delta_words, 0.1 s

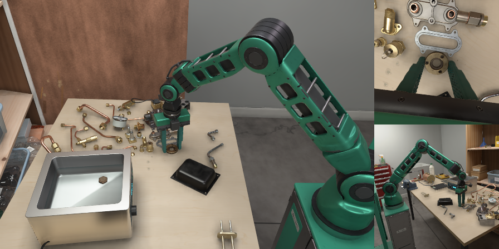R -28 816 890, 0 100 0, 94 0 35, 52. Camera 830, 3 62 79, 100 -4 0

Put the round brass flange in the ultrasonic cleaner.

R up 8 tipaway 0 close 10
